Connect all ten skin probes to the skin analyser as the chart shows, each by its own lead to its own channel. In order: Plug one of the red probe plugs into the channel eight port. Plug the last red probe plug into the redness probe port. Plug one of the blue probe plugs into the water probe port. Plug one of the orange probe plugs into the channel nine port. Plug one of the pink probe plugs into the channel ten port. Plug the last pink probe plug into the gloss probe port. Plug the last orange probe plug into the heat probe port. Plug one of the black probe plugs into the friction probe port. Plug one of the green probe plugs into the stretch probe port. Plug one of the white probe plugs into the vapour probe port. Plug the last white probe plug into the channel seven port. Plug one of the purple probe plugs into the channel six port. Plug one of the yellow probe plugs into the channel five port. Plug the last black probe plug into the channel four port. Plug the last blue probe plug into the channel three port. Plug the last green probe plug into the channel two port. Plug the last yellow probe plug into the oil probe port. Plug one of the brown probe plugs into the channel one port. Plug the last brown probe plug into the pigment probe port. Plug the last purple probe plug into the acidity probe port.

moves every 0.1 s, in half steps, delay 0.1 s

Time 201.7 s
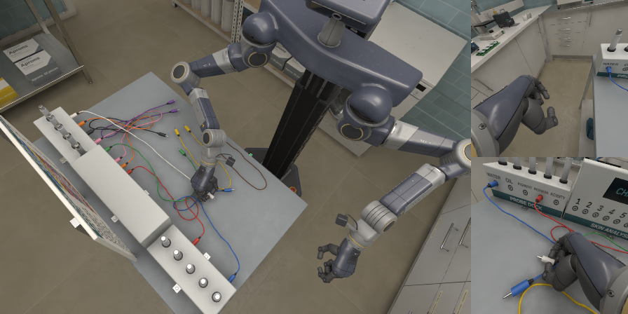C561 R502748339531590471431500428002t517534606i518557608m507544571r490540563l479539557e473701446 L587715276458591506514500599010t517471606i518436608m507456574r490460566l479461560e679650339

R495480503500504500500t500506497i501493497m500500497r500500497l500500498e491488496
R489468505500508500500t501506497m500500497r500500497l500500498
R480460510499516503500m500500497l500500498
R467460515497524504500m500500497r500501497l500501498
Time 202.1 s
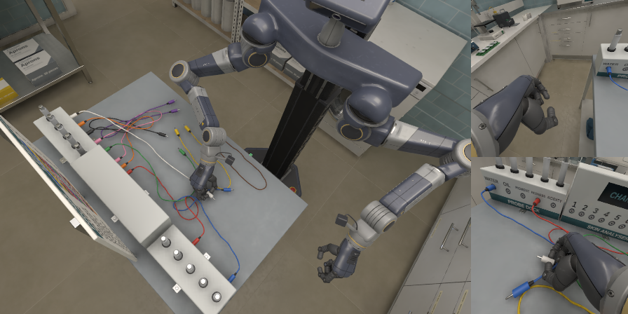C561 R500743340529591469428500431002t518534606i518557608m507544567r490540559l479540554e472699446 L587715276458591506514500599010t517471606i518436608m507456574r490460566l479461560e679650339

R459460516497530504500
R453458517497536504500t500507497m500501498l500501499e499498498
R453458517497536504500i502492496m500501498r499501499l500501499e496494493
R454462516499534503500t501509496i502491495e497496490
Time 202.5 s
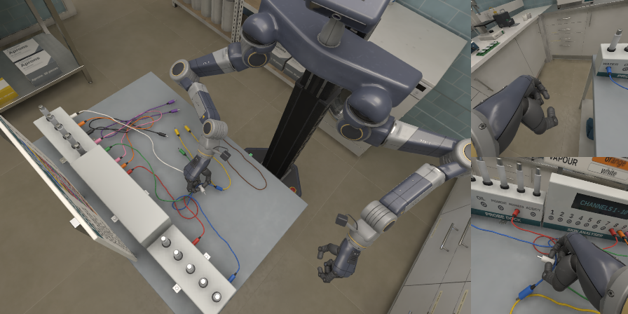C561 R491734343518590462413497450002t517534606i518557609m507545564r491541557l479541552e472699447 L587715276458591506514500599010t517471606i518436608m507456574r490460566l479461560e679650339

R454470516499534503500t501510495i502490494r499501499l500501499e501498488
R454480516498536505500i501489494r500502499e502500486
R454488519498536505500t501506497i501493496e503504487
R455494518500536504500e503506485
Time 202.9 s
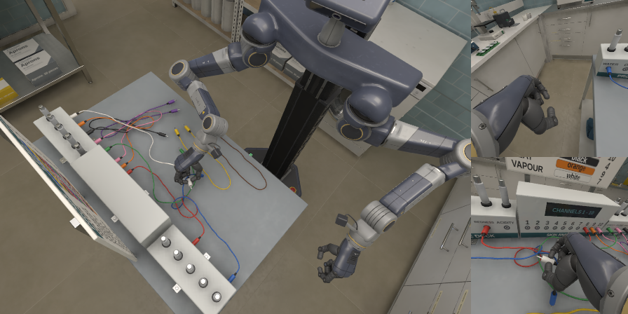C561 R481728345507590458404494472002t517534607i518557609m507545563r490542556l478542551e472698445 L587715276458591506514500599010t517471606i518436608m507456574r490460566l479461560e679650339

R454498516500536504500e503504483
R454500515500536504500e502502481
R453500517500536504500e502502481
R454500516500534504500
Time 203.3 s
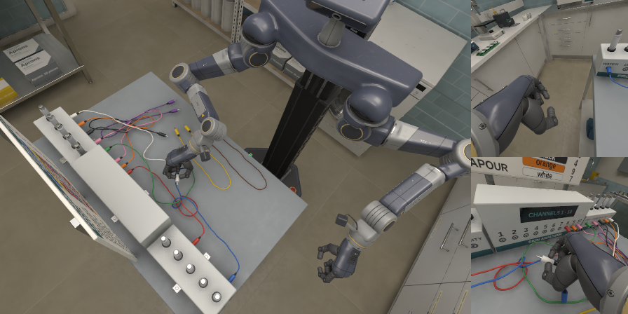C561 R469728349491590458400491502002t518534607i519557609m507545563r490543556l478542551e473700441 L587715276458591506514500599010t517471606i518436608m507456574r490460566l479461560e679650339

R454498516500534504500
R454498516502536504500
R454498516502536504500
R454500516502536504500e500494473
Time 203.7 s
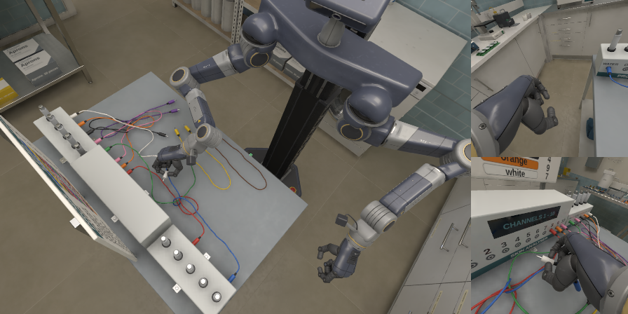C561 R458728352478590463405488528002t518534607i519557609m507545563r490543556l478542551e474700436 L587715276458591506514500599010t517471606i518436608m507456574r490460566l479461560e679650339

R454500516501536506500e500492473
R452502515503536505500e502494472
R454508515502534504500e504496473
R458516515502532504500e505498475
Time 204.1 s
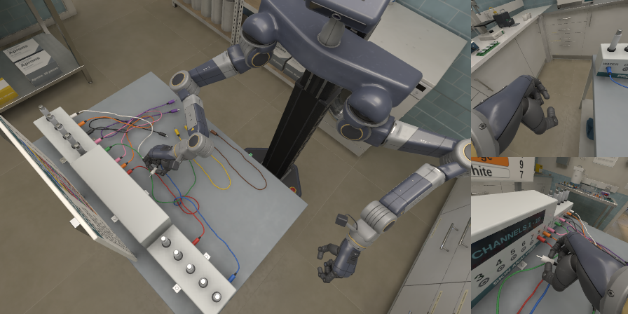C561 R449728355467590470415485550002t518534607i519557609m507545563r490543556l478542551e474699432 L587715276458591506514500599010t517471606i518436608m507456574r490460566l479461560e679650339

R462522513502528504500
R468530507501520502500
R477528503500510500500
R487520500
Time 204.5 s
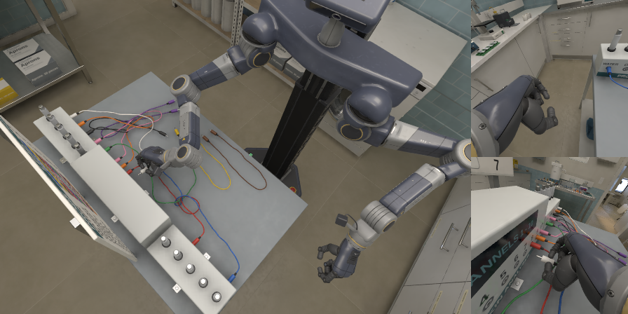C561 R440733357460589479427483566002t518534607i519557609m507545563r490543556l478542551e475699427 L587715276458591506514500599010t517471606i518436608m507456574r490460566l479461560e679650339

R496512500t500507497i501492496
hold
hold
R499498503
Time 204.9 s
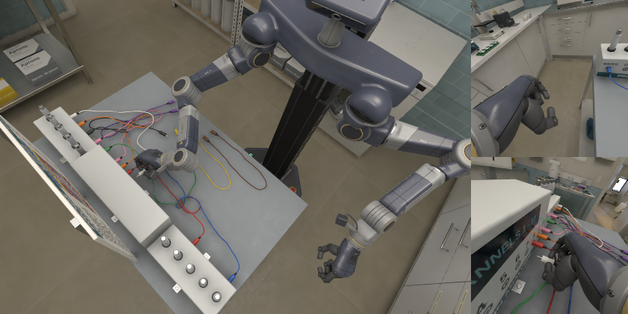C561 R438736357460589480428483567002t517534607i518557609m507545563r490543556l478542551e476700427 L587715276458591506514500599010t517471606i518436608m507456574r490460566l479461560e679650339

hold
hold
R493496495502500499500
R487494487504500496500
R486494485
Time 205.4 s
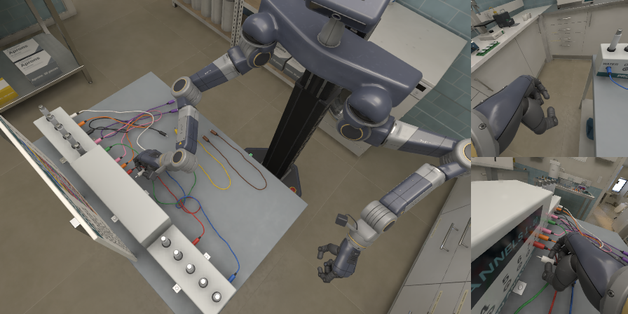C561 R437736356460590481428482567002t517534607i518557609m507545563r490543556l478542551e476700426 L587715276458591506514500599010t517471606i518436608m507456574r490460566l479461560e679650339

R487496487
R487498488
R491500491
R493500495
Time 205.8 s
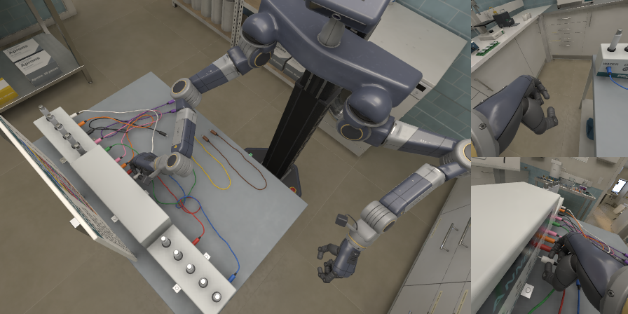C561 R434735353462591482427483567002t517534607i518557609m507545563r490543556l478542551e476697421 L587715276458591506514500599010t517471606i518436608m507456574r490460566l479461560e679650339

R493498495500502500500
Rt501508496i502492495
Rt502509495i502490494
R496500500498500501500t502511495
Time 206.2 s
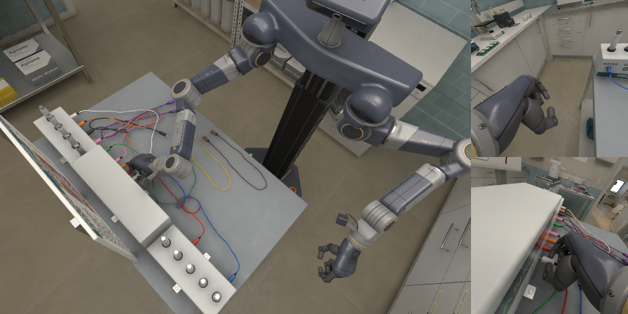C561 R434735352462591483428482567002t517534607i518557609m507545563r490543556l478542551e476697420 L587715276458591506514500599010t517471606i518436608m507456574r490460566l479461560e679650339

Rt502512494i502488493
Rt503515492i503485490
R494500496500506500500t504521487i505480485
R492500493500510500500t504522486i504479484
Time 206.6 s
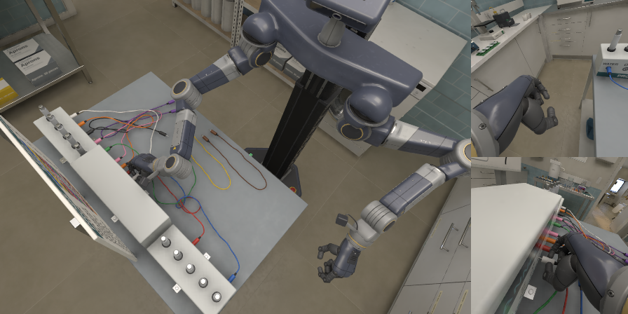C561 R433735352461590482429482568002t516534607i519557609m507545563r490543556l478542551e476697420 L587715277458591506514500599010t517471606i518436608m507456574r490460566l479461560e679650339

R490500494500512500500
R488498495498514501500
R488498495498514501500e504482473
R486498494498510501500e503482474
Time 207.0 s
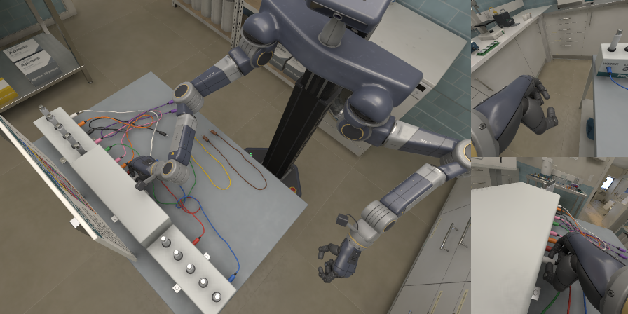C561 R433735350460591487436483575002t515535606i518557609m507545563r490543556l478542551e478695414 L588715277458591506514500599010t517471606i518436608m507456574r490460566l479461560e679650339

R485498492500508500500
R485496492498508501500
R487498496498508501500
R486496494
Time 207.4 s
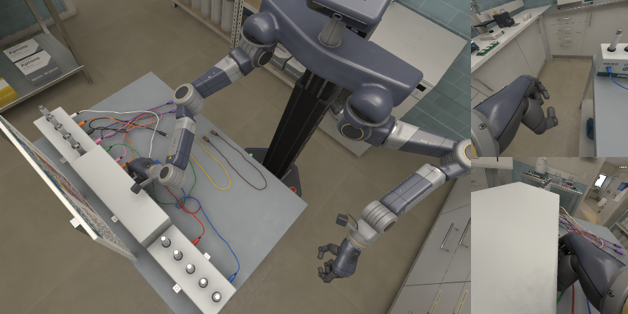C561 R432735349459591489440483578001t514535606i518557609m507545563r490543556l478542551e479693411 L587715276458591506514500599010t517471606i518436608m507456574r490460566l479461560e678650339

hold
hold
R488498499498496501500
R493498504500490500500
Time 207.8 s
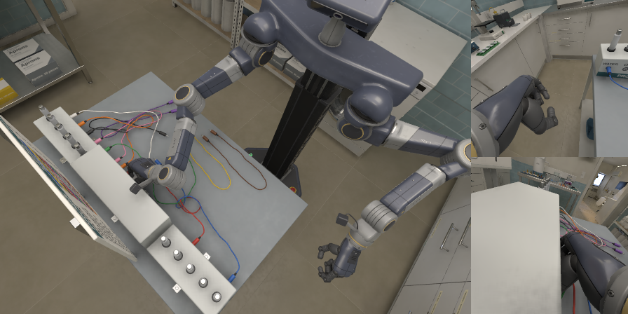C561 R432735349459591488439483578001t513535606i518557610m507545563r490543556l478542551e479693411 L588715277458591506514500599010t517471606i518436608m507456574r490460566l479461560e678650338

R497498508501484502500
R500498509498482501500
R500498509500488500500
R499498507500496500500
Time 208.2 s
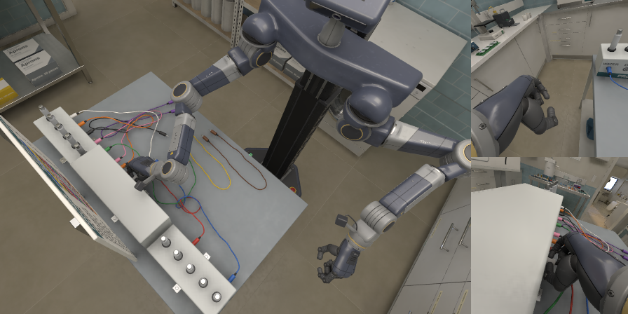C561 R432735350460590484431483571001t515534606i518556609m507545563r490543556l478542551e477695416 L587715276458591506514500599010t517471606i518436608m507456574r490460566l479461560e678650339

R501498506
hold
Rt503517490i504484489
Rt501506497i501494497
Rt500499500i500501500
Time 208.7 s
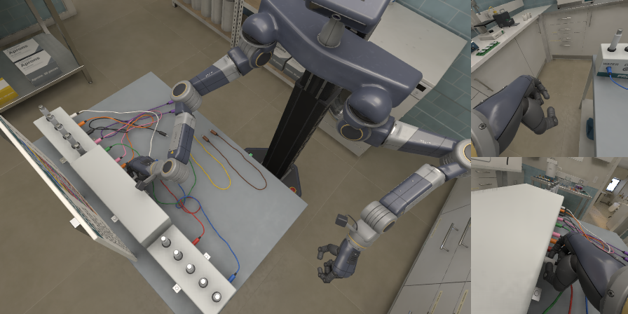C561 R432735350460590484431482570002t516534607i518556609m507545563r490543556l478542551e477695417 L587715276458591506514500599010t517471606i518436608m507456574r490460566l479461560e679650339

Rt500498500i500502500
Rt500496501i500504500
Rt500495501i500505500
Rt500493501i499509499m500499505r500498504l500498504
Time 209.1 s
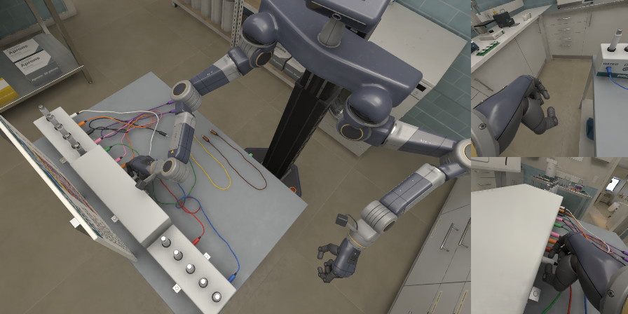C561 R432735350460590484431482570007t516530608i518560609m507545563r490543556l478542551e477695417 L587715276458591506514500599010t517471606i518436608m507456574r490460566l479461560e679650339

Rt501498499m500499506l500499503
Rt501501498i498507498m500500506r500498507l501498506
R499500503t501503499i499502499m500500506r500499504l501499503
Rm500500505r500500504l500500502
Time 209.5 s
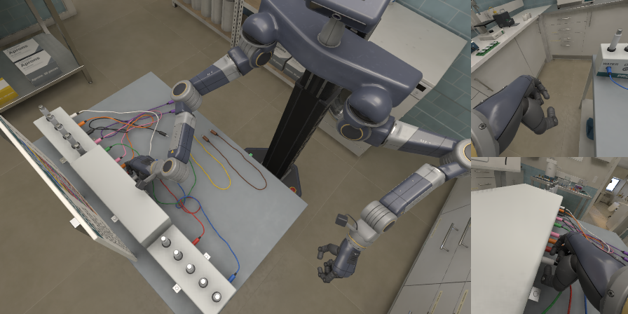C561 R432735350460590484431482570013t517528606i517567607m507544570r490541562l479539556e477695417 L587715276458591506514500599010t517471606i518436608m507456574r490460566l479461560e679650339

Ri500499500r500500502l500500502
Rm500500502r500500502
Ri500498501r500500502l501499503
R501496502
R504484503500498500500i500498501r500499501
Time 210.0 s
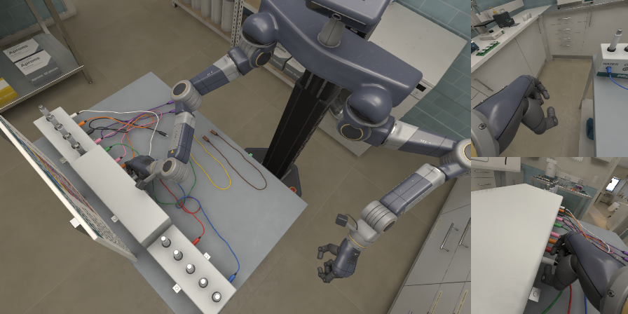C561 R432735350460590484431482570011t517529607i517566607m507544574r490541565l479539558e477695417 L587715276458591506514500599010t517471606i518436608m507456574r490460566l479461560e679650339

R505472506500496500500
R506470512499490498500
R508476521497482499500
R507484532497474499500
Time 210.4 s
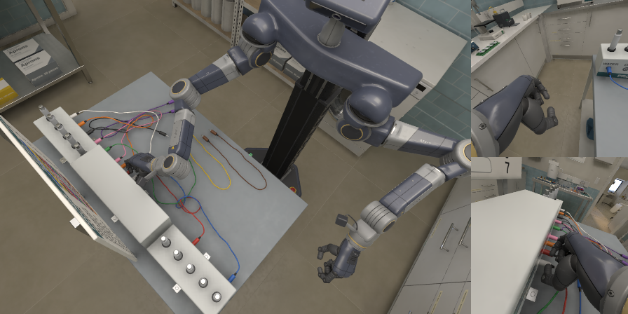C561 R433730352462591481427483566010t517529607i517565608m507544574r490540566l479539560e474695422 L587715276458591506514500599010t517471606i518436608m507456574r490460566l479461560e679650339

R506490539499466498500e480508580
R507492541499464498500e484506587
R507494541499464498500e492508587
R508496538499464498500e500510585
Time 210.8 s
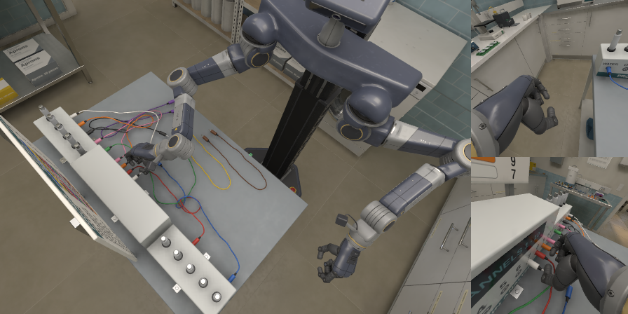C561 R435728359469591472413484546010t517529607i517565608m507544574r490540566l479539560e471697441 L587715276458591506514500599010t517471606i518436608m507456574r490460566l479461560e679650339

R507498537499466498500e504508583
R507500537498466496500e509504583
R508500538498464496500e512500586
R508498538499464498500
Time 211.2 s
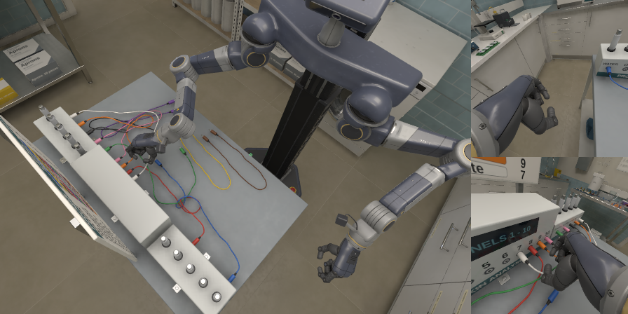C561 R437728367479591464403486521010t517529607i517564608m507544574r490540566l479539560e473698460 L587715276458591506514500599010t517471606i518436608m507456574r490460566l479461560e679650339

R508498538499464498500
R507498537499466498500
R507498537499466498500e523484571
R507498537498466496500e523474571
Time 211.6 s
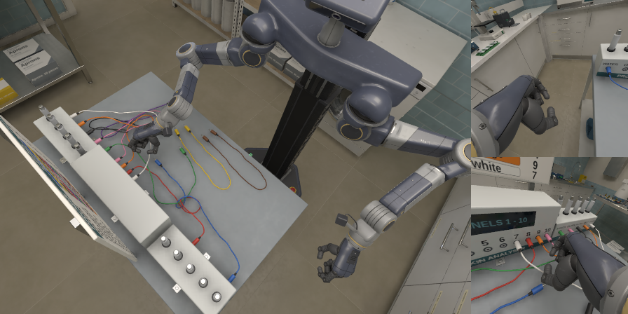C561 R439728374490591460401487495010t517529607i517564608m507544574r490540566l479539560e478696476 L587715277458591506514500599010t517471606i518436608m507456574r490460566l479461560e679650339

R508500538498464496500e523468567
R508500538501464497500
R508500538501464497500
R507498537499464498500
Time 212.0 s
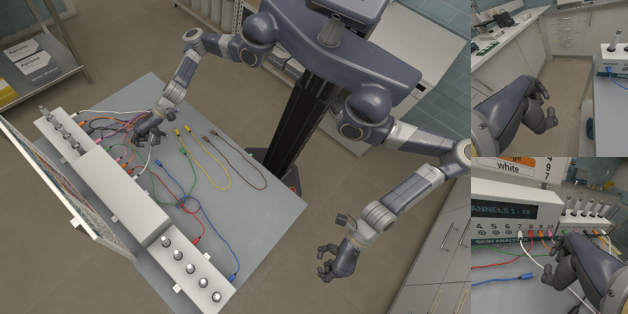C561 R442728382503591459406489469010t517529607i517564608m507544574r490540566l479539560e483688490 L587715277458591506514500599010t517471606i518436608m507456574r490460566l479461560e679650339

R506500535499466498500
R509500536501466497500
R510498538501464497500
R508498538501464497500e505448520
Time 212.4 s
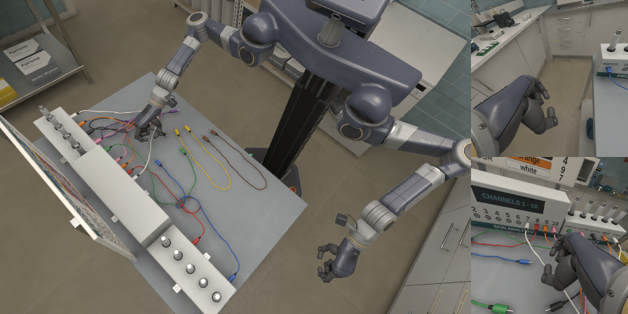C561 R443728389514591461415490448010t517529607i517564608m507544574r490540566l479539560e485679497 L587715277458591506514500599010t517471606i518436608m507456574r490460566l479461560e679650339

R507498537501464497500
R508498534501466497500
R510498533501466497500
R511500535501464497500
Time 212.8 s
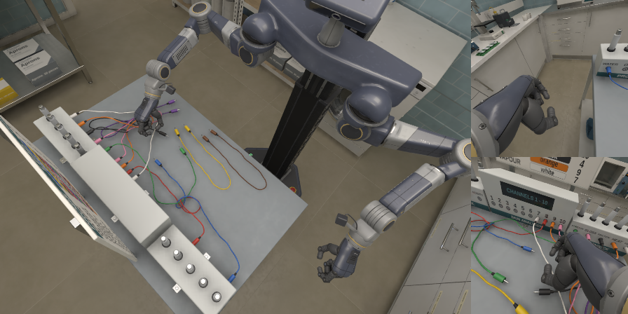C561 R445728398526591468434493426010t517529607i517564608m507544574r490540566l479539560e488677502 L587715277458591506514500599010t517471606i518436608m507456574r490460566l479461560e678650339

R511500535501462497500e505522497
R509498536502462499500e496510493
R509498536502464499500e494506492
R510500533502464499500e491504491
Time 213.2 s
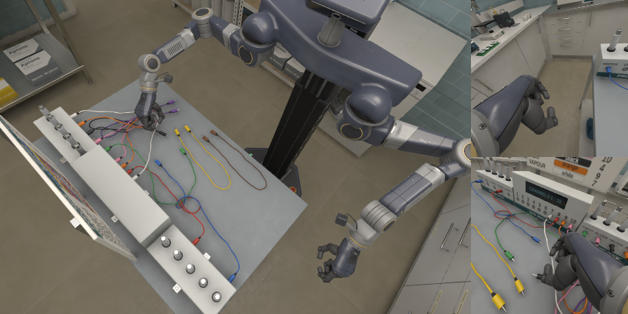C561 R447728405534591476453494412010t517529607i517564608m507544574r490540566l479539560e489680501 L587715277458591506514500599010t517471606i518436608m507456574r490460566l479461560e678650339

R510500533502466499500e488500490
R510498533502466499500
R509498536502464499500
R509498536502462499500
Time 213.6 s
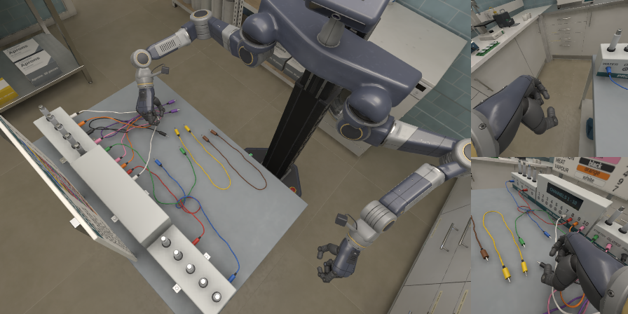C561 R449728412539591486478495403010t517529607i517564608m507544574r490540566l479539560e487680499 L587715277458591506514500599010t517471606i518436608m507456574r490460566l479461560e678650339

R512500537502464499500
R511500535504466498500e482484487
R510500533504466500500
R510500533503464501500
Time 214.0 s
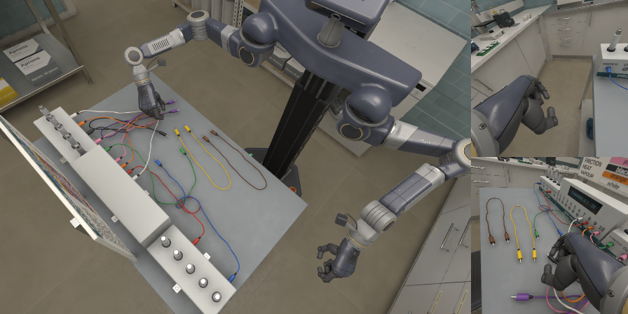C561 R452728420542591499505496400010t517529607i517564608m507544574r490540566l479539560e484679496 L587715277458591506514500599010t517471606i518436608m507456574r490460566l479461560e679650339

R511502535503464501500
R512506537503464501500
R512508537502464499500e484488486
R511508535502466499500
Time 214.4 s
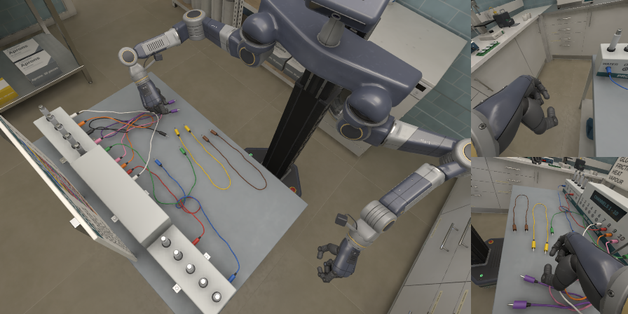C561 R454729429540591513535498406010t517529607i517564608m507544574r490540566l479539560e480677493 L587715277458591506514500599010t517471606i518436608m507456574r490460566l479461560e679650339

R509506531503470501500
R507504523503478501500
R505502515503484501500
hold
